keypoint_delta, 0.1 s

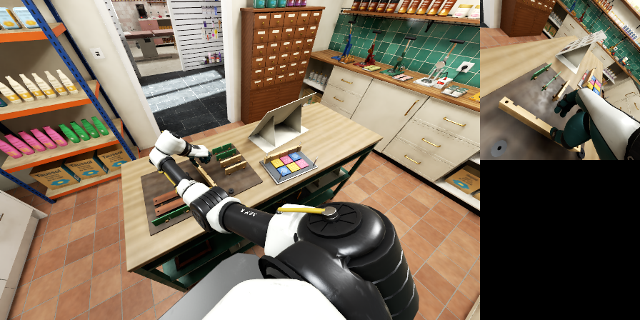R -188 577 536, 0 100 0, 78 0 63, 28, tips 15 26 124, 24 69 125, 6 68 125, -10 40 66, -21 39 59. Base. Head -40 46. Camera 693, 0 72 69, 100 0 0

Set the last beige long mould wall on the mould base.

R500506500503500503496500497t500500500m500500500r500500500l500500500
